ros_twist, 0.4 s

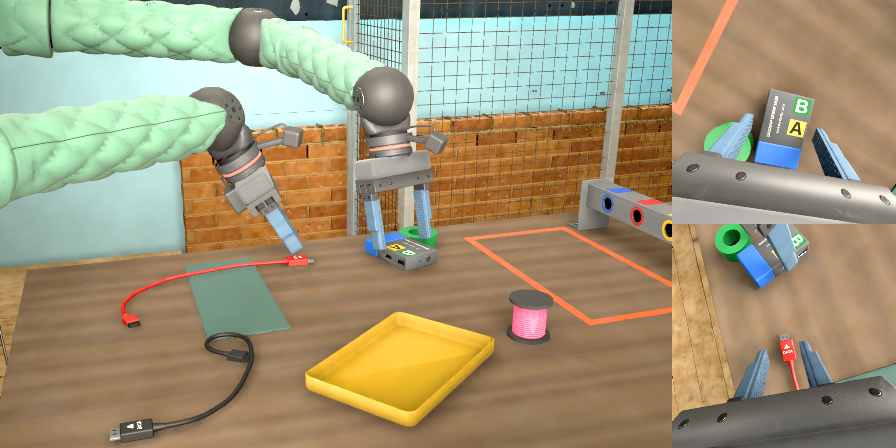R 806 82 40, 43 26 -87, 51 -86 0, 41. L 956 155 37, 20 -14 -97, -57 -82 0, 79. Camera 1228 -875 403, -33 89 -31, 94 34 0

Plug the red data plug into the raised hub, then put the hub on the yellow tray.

right_twist: {linear: {x: 0.000, y: 0.000, z: 0.000}, angular: {x: 0.00, y: 0.00, z: 0.00}}
right_gripper: {position: 0.041}
left_twist: {linear: {x: -0.016, y: -0.023, z: -0.039}, angular: {x: 0.00, y: 0.00, z: 0.00}}
left_gripper: {position: 0.079}
